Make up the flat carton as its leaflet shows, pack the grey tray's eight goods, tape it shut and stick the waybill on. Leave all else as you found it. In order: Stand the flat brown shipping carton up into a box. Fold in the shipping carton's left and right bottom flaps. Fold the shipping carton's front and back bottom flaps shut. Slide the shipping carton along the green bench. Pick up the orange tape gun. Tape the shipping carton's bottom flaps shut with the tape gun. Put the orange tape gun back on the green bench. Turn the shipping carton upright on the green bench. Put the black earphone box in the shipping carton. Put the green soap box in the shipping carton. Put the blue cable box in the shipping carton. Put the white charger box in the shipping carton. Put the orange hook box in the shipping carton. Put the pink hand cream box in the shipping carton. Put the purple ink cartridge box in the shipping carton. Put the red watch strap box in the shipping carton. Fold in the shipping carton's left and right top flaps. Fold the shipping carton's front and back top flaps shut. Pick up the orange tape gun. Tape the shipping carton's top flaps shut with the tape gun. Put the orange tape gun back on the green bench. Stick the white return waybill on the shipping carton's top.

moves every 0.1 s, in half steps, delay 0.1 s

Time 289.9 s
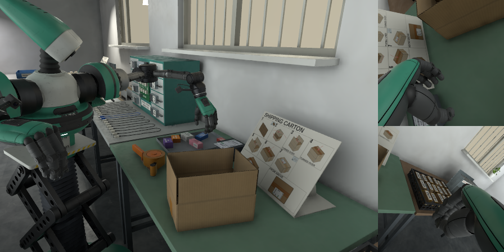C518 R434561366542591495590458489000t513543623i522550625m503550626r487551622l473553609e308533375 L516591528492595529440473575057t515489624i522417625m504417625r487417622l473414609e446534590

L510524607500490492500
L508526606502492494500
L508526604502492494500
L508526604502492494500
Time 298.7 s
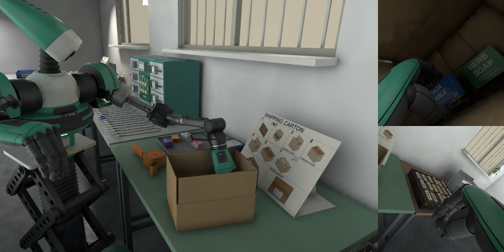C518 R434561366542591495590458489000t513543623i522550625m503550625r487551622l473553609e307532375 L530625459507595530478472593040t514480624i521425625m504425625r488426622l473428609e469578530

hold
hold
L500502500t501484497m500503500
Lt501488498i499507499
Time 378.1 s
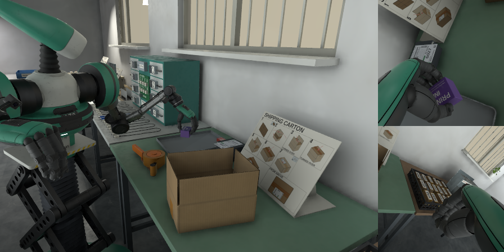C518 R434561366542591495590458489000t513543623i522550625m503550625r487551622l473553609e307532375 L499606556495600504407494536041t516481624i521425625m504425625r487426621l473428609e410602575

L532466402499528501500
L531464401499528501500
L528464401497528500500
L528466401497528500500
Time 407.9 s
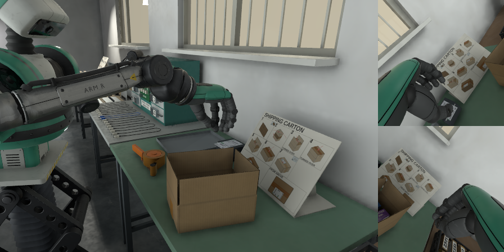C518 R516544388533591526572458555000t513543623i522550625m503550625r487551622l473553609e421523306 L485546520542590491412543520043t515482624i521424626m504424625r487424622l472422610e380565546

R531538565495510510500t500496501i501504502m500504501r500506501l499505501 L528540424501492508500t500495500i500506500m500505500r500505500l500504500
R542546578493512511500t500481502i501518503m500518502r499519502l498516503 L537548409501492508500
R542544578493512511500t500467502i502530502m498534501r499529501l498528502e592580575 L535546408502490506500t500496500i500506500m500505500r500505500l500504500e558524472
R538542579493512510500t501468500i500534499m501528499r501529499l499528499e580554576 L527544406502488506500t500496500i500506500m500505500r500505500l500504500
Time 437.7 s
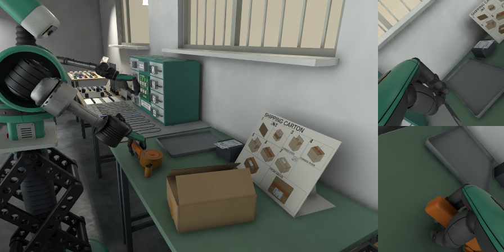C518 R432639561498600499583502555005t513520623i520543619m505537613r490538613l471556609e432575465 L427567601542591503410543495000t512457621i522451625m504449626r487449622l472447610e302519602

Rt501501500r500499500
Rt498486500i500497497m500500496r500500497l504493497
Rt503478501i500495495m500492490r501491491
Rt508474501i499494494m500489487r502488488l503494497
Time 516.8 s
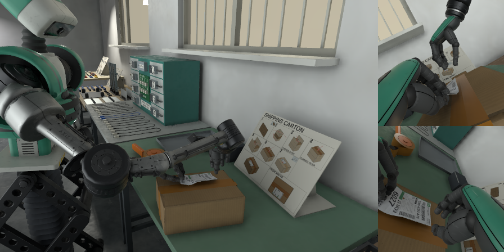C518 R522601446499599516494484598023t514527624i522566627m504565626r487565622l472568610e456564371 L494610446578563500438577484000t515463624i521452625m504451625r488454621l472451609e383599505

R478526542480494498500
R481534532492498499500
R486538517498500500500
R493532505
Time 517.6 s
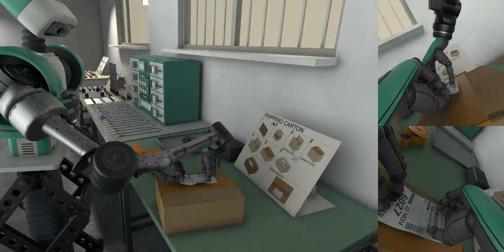C518 R517613454500600504490496599030t516524625i521569625m504570626r487570622l473572609e458566378 L494610446578563500438577484000t516464624i521453625m504451625r487454621l472451609e383599505

Lt502488496
Rt498500500 Li499505498r501502499
Lt501487496
hold
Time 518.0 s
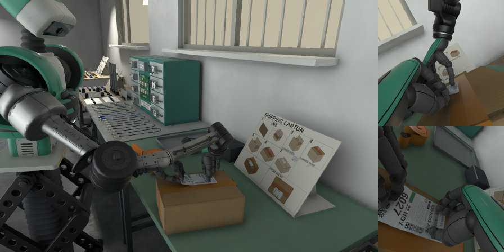C518 R517613454500600503490497599030t516524624i521569625m504570626r487570622l473572609e458566379 L494610446578563500438577484000t516464624i521453624m504451626r488453622l472451609e383599505

L500500500498500502500t501490497i500504498r500502499
R498522500498500500500t497501500 L500496500497500506500t500497499i500502500m500501500r500501500
R500524500494500499500 L496494500495500510500t500501500i500499500m500499500r500499500
L488494497495500508500t500502500l500498500
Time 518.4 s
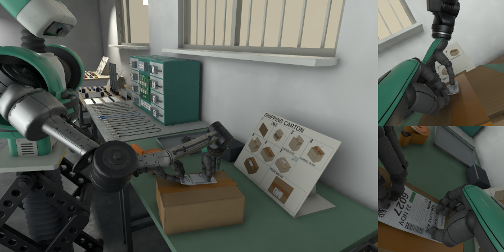C518 R517613454500600501491499600030t516524624i521569625m504570626r487570622l473572609e458566379 L494610446576565500436575483000t515465624i521453625m504450626r487452622l472451609e383599505

R500522498498500502500 L478494494497500506500t500502499i500495501m500498499r500498500l500497500
Rt496502500 L471492491497502506500t501502499i500495501m500498499r500498499l500496500
Ri499502501 L465492487497502506500t502506500i500489502m500493500r500494499l500493500
Rt496501500 L461492486497500506500t502509500i500483501m500489500r501490499l500490500
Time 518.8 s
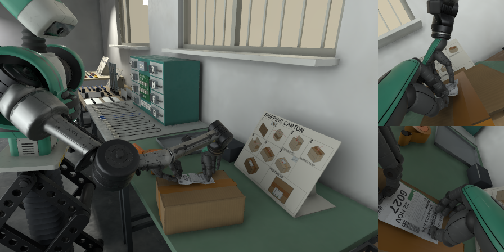C518 R517613455500600499490500600028t516525624i522567625m504569625r487570622l473572609e458565380 L489609445573568498433572482002t515467624i520453624m504447625r487449622l472447609e380599505

Ri499503501 L471494491499500506500t500504500i501487500m500491500l500493500
L486498497t499499500i501492499m500496500r500493500l500493500
Ri500504501 L498500500500500502500t499496501
Rt498500500
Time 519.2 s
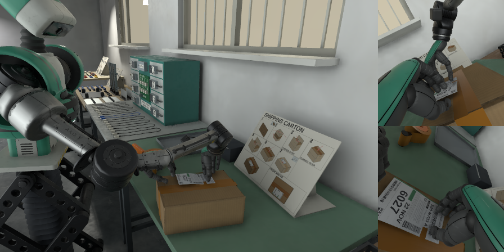C518 R517613455500600500491500600028t514525624i521568625m504569625r487570622l473572609e458565380 L483608444571570498431570482018t515471624i521439625m504437625r488438621l472437609e376599504

Lt500498500
Rt498499500i500505501
hold
L506502501
Ri500506501 L508502503
hold
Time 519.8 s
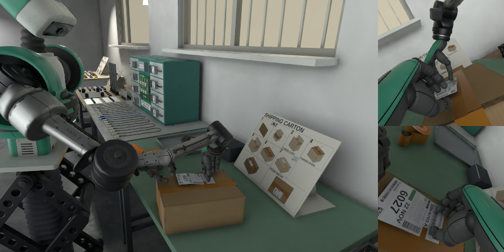C518 R517613454500600500491500600028t515525624i521568625m504569625r487570622l473572609e458565380 L484608444571570498431570482016t515469624i521438626m504438625r488437621l472435609e376599504

Rt498498500
hold
Rt498498501i501507502
L500498498500500502500
L496490498498500504500
R500520496 L492482497497500506500
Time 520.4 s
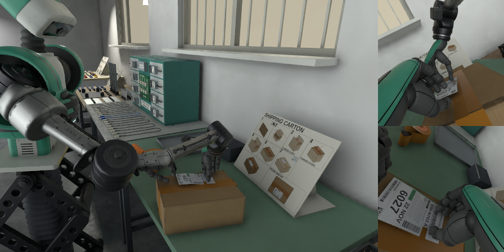C518 R517613454500600500491500600028t515525624i521568625m504569625r487570622l473572609e458565380 L484608444571570498430570482016t515469624i521438626m504438625r487437621l472435609e376599504

Rt498497500i500508501 L490482499499500508500
R500518498498498500500t498496500 L490482499499500508500
R500516498 L492482497497500506500
L492482497497500506500
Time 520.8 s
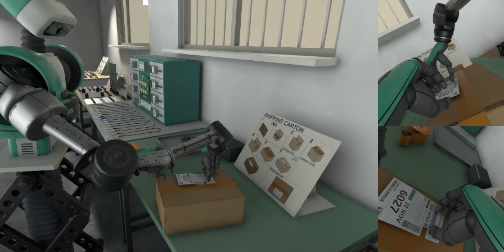C518 R517613454500600500490500600028t515526624i521568625m504570625r487570622l473572609e458565380 L481604443568574497427566481016t515469624i521438626m504438625r487437621l472435609e374599503

R500514496i500508502 L490480497499500506500
R500512496i500509502 L490480497499500508500
R500512498t499497501 L490482497497500508500
R500512500t501500500 L490482499497500506500e500502496
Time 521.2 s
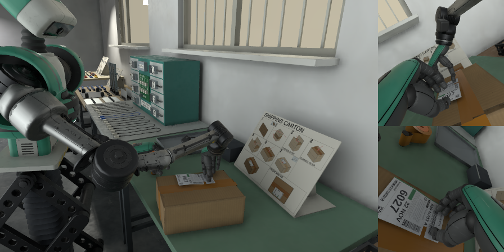C518 R517613454500600500490500599032t513523624i521569626m504570625r487570622l473572609e458565379 L478600442564577496424562480016t515469624i521438626m504438625r487437621l472435609e373599501

R500510500t502502500 L490482499499500506500
R500508500 L493480507499502506500
Rt501502500 L496480524499502506500
R500506500i501507501 L499480552501504506500
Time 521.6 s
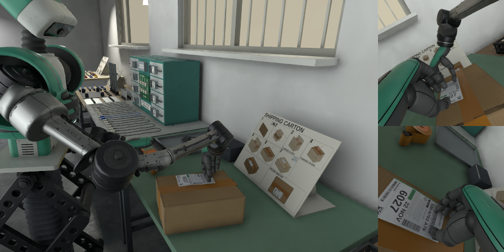C518 R517613454500600500490500599031t515523625i521570626m504570625r487570622l473572609e458566379 L476596442561579495422559480016t515469624i521438626m504438625r487437621l472435609e372600500

R500504502 L506480585503508506500e505498575
Ri501506500 L510480605505512507500e511492601
R500502502i500505500 L513478614505512507500e506484603
R500500500i500504500 L512478612506512505500e499476600
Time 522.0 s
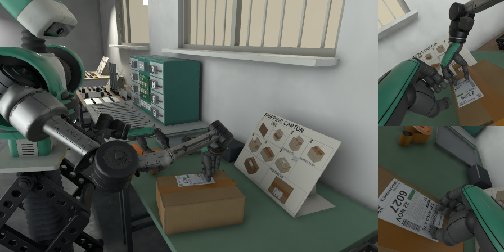C518 R517613454500600500490500599031t515524625i522572626m504570625r487570622l473572609e458566379 L477592458556582494418555486016t515469624i521438626m504438625r487437621l472435609e373599514

R500498500i500502500 L510476609506512505500e496466602
R500496500 L512476608505512507500e496456604
R500496500i500498500 L514476608505510507500e496446604
R500496500i499495500 L512478610505510507500
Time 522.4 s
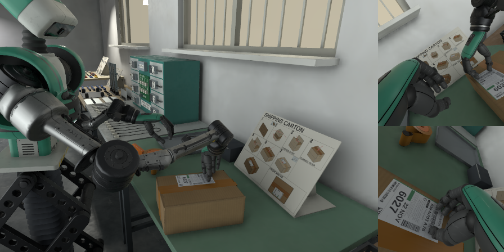C518 R517613454500600499490501599033t515524625i522575626m504570625r487570622l473572609e458565379 L479587480553584492415553494016t515469624i521438626m504438625r487437621l472435609e372592536

R500496500 L510480609505512507500
R500494500 L508478609506512505500
R500494500 L508478609506510505500
Ri500499500 L508478609505510507500
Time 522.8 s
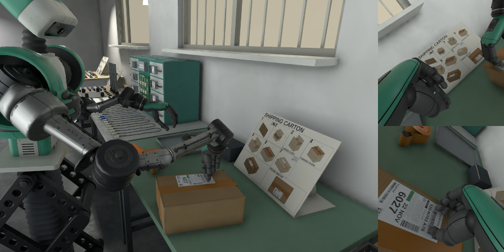C518 R517612454500600499490501599030t515524625i521570626m504570625r487570622l473572609e458565379 L481582506548587492413548505016t515469624i521438626m504438625r487437621l472435609e369575557

R500496500 L510480609505512507500e475374570
R500496500 L512480610505512507500
R500496500 L510478609505512507500
R500496500 L508480585504508504500e494388524
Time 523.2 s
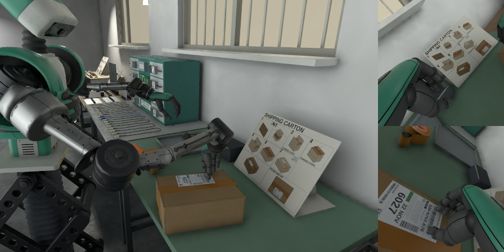C518 R517611454500600499490501599030t515524625i521569626m504570625r487570622l473572609e459565379 L483578530543590492411544515016t515469624i521438626m504438625r487437621l472435609e363549572

L504488541
hold
R498500498
hold
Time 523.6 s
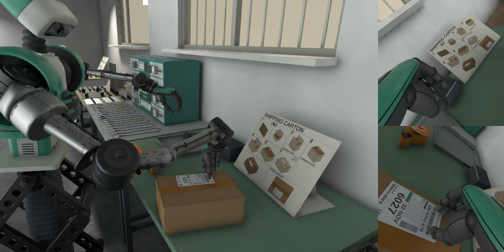C518 R517611454500600499490501599030t515524625i521569626m504570625r487570622l473572609e459565379 L484575541541591492411542519016t515469624i521438626m504438625r487437621l472435609e363534575

hold
hold
R474502494
R453506486502500500500
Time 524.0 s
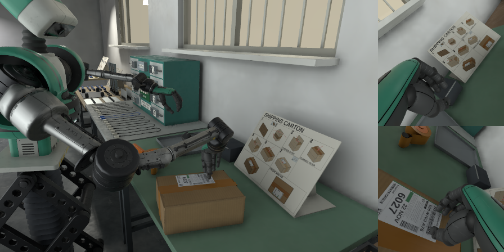C518 R517611454500600499490501599030t515524625i521569626m504570625r487570622l473572609e459565379 L484575541541591492411542519016t515469624i521438626m504438625r487437621l472435609e363534575

R461514486
R481520492
R492522497
R496516500
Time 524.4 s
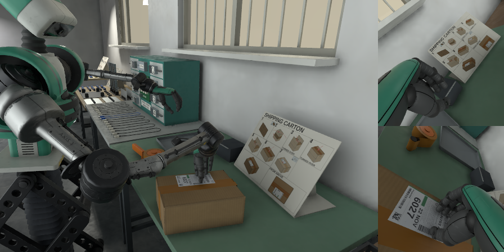C518 R510613452501600501490499599030t515524625i520569626m504570625r487570622l473572609e454568372 L484575541541591492411542519016t515469624i521438626m504438625r487437621l472435609e362534575

R494508497i501501500
R490498497
R475490492e492496475
R459486486e485496462
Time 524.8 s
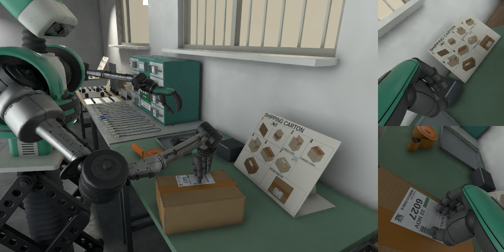C518 R508613451500600500490500599030t515524625i521569626m504570625r487570622l473572609e454568372 L484575541541591492411542518016t515469624i521438626m504438625r487437621l472435609e363534575

R463500488
R476514494
R488520497500500502500
R496518498
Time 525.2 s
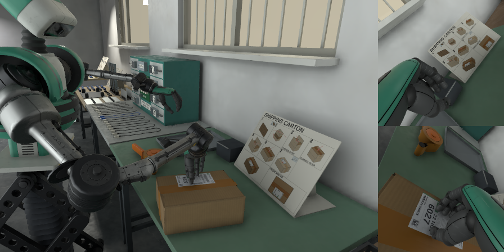C518 R502613449501600500490500600030t515524625i521569625m504570625r487570622l473572609e451568366 L484575541541591492411542519016t515469624i521438626m504438625r487437621l472435609e363534575

R496512498
R492504495
R479494492
R467488489t502500500
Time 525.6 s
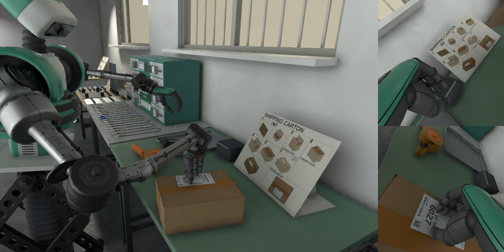C518 R501613449500600500490500600030t514525625i521569625m504570625r487570622l473572609e450568365 L484575541541591492411542518016t515469624i521438626m504438625r487437621l472435609e363534575

R471496491t501500500
R480512494
R488520499 L500500500
R494518499
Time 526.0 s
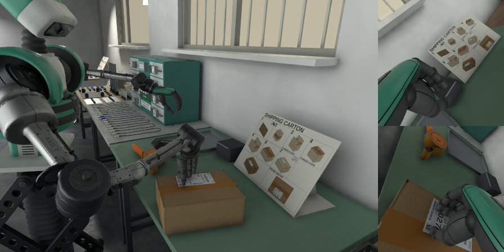C518 R495613447500600500490500600030t515524625i521569625m504570625r487570622l473572609e447569361 L484575541541591492411542519016t515469624i521438626m504438625r487437621l472435609e363534575

R494512497
R494502497i500501500
R496486498
R496466496
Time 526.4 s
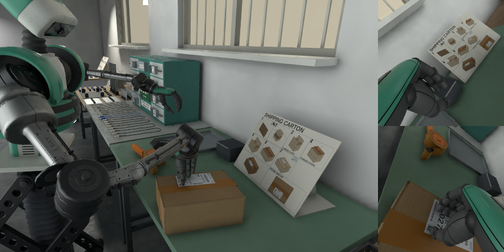C518 R494613447500600500490500600030t515524625i521569625m504570625r487570622l473572609e447569360 L484575541541591492411542518016t515469624i521438626m504438625r487437621l472435609e363534575

R497446492
R500436482
R503424464
R505414450
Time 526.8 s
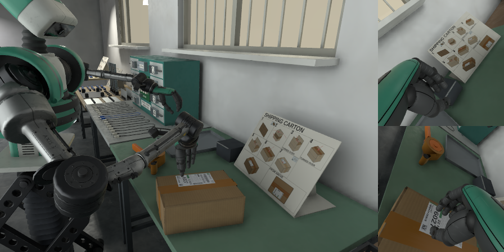C518 R494601444500600500490500600030t515525625i521570625m504570625r487570622l473572609e448565358 L484575541541591492411542519016t515469624i521438626m504438625r487437621l472435609e363534575

R507410442
R507414446
R503446466
R501482488
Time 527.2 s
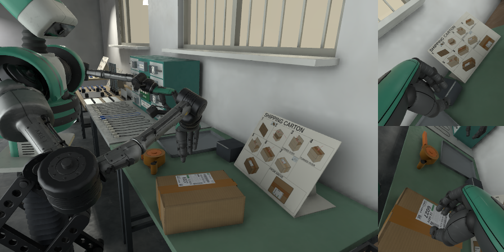C518 R496583433501600500490500600030t515525625i521570625m504570625r487570622l473572609e447558351 L484575541541591492411542519016t515469624i521438626m504438625r487437621l472435609e363534575

hold
hold
R510534499
R520568496
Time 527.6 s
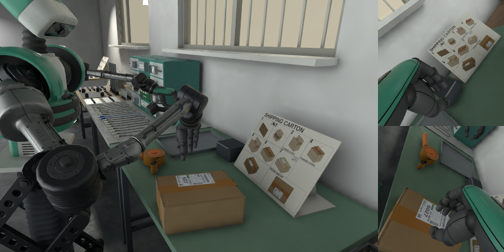C518 R496582433500600500490500600030t515525625i521570625m504570625r487570622l473572609e447557350 L484575541541591492411542518016t515469624i521438626m504438625r487437621l472435609e363534575

R524582496
R526582496
R524578496e497516510
R520570498
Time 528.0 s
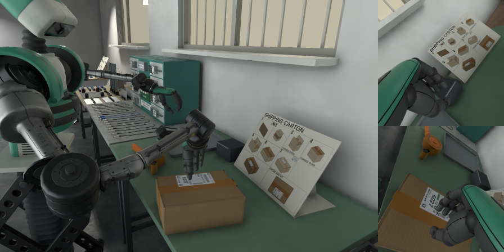C518 R501600432499600500490500599030t515525625i521570625m504570625r487570622l473572609e446562353 L484575541541591492411542519016t515469624i521438626m504438625r487437621l472435609e363534575

R512556497
R506542499
R502530500
R502524500
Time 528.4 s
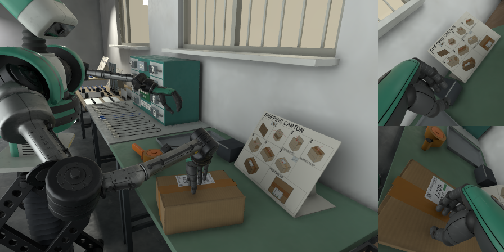C518 R504612431500600500490500599030t515525625i521570625m504570625r487570622l473572609e446565355 L484575541541591492411542519016t515469624i521438626m504438625r487437621l472435609e363534575

R506518503
R511516507t499500500
R521516510t497500500
R529516513
